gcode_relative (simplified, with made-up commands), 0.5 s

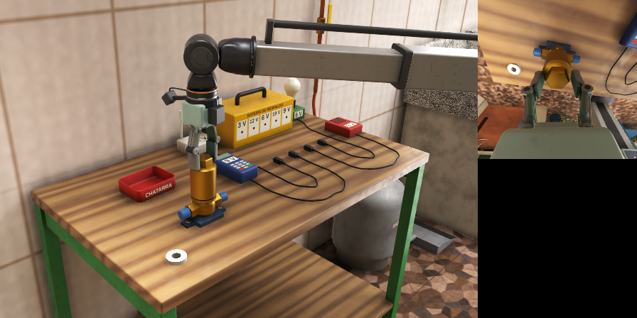R 712 766 149, 0 0 -100, 20 -98 0, 50. Camera -34 1407 602, 64 -64 -42, -70 -71 2

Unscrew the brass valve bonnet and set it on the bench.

G91 G1 X0.1 Y-0.1 Z0.7 A0.0 B0.0 C-57.5 S50.5
